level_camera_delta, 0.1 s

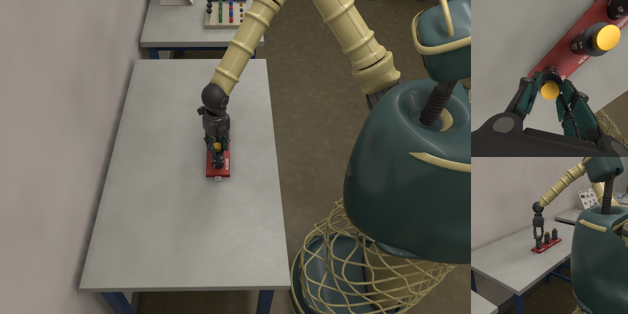R -59 1027 900, 0 100 0, 88 0 48, 38. Base. Camera 1153, 0 77 64, 100 -1 0

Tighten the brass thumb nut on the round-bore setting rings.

R500501500500445500500
